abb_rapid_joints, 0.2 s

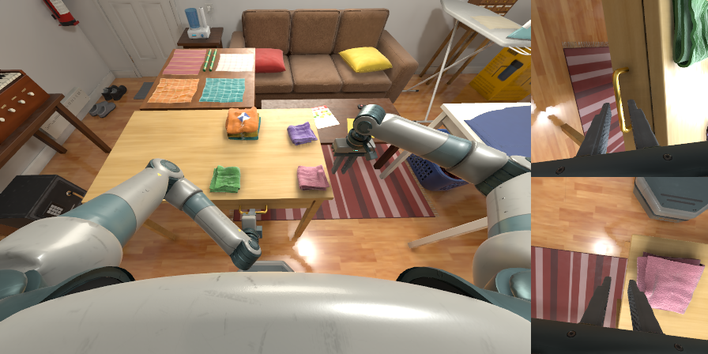R joints 59 52 -71 109 70 -90 54, 546 -307 833, -1 0 -100, 0 100 0, 30. L joints 55 14 -130 124 -1 -107 40, 396 56 706, 70 0 -71, 71 2 70, 30. Torso joints 732. Base. Head 0 57. Camera 125 -2 1444, 54 0 -84, 0 -100 0
T_ROB_R: MoveAbsJ [58.5,52.2,-71.2,109.2,70.1,-90.0,53.7], vmax, fine, tool0;
T_ROB_R: g_MoveTo 29.7;
T_ROB_L: MoveAbsJ [55.2,13.6,-130.0,123.9,-0.8,-107.0,39.5], vmax, fine, tool0;
T_ROB_L: g_MoveTo 29.7;
Set_torso [732.4];
Set_base [0.0,0.0,0.0];
Set_head [0.1,57.3];

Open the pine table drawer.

T_ROB_L: MoveAbsJ [53.2,15.8,-127.2,120.8,-3.2,-103.4,35.9], vmax, fine, tool0;
Set_head [0.0,57.2];
